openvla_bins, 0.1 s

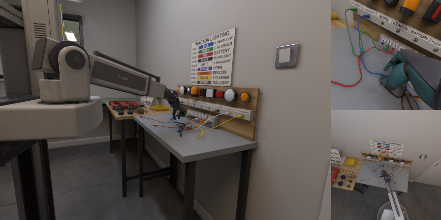R 83 57 1161, -15 87 47, 81 -17 56, 6, tips 15 30 122, 16 65 122, 6 37 87, -8 31 79, -18 32 71. Base. Camera 1074, 2 -99 -17

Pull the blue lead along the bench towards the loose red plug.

128 133 131 127 126 129 15 128 128 128 128 128 128 128 128 128 128 128 128 128 128 128 128 128 128
